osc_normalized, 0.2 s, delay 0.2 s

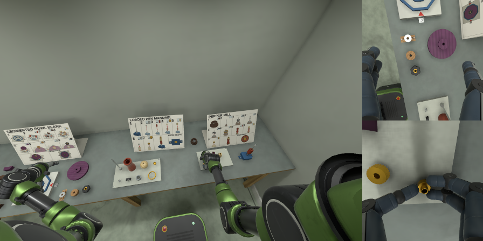R 485 -250 12, -3 0 -100, -100 -7 3, 10, tips 0 -14 128, 12 14 131, -12 12 131. L 449 678 269, 15 34 -93, 97 -23 8, 126, tips 0 75 145, 12 -74 147, -12 -74 147. Base. Camera 109 -9 1037, 63 -10 -77, -15 -99 0

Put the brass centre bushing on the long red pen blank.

[-0.001, 0.000, 0.082, 0.000, 0.000, 0.000, 1.00, 0.000, 0.000, 0.000, 0.000, 0.000, 0.000, 0.000, 0.000, 0.000, 0.000, 0.000, 0.000, 0.000, 0.000, 0.000, -1.00, 0.000, 0.000, 0.000, 0.000, 0.000, 0.000, 0.000, 0.000, 0.000, 0.000, 0.000, 0.000]
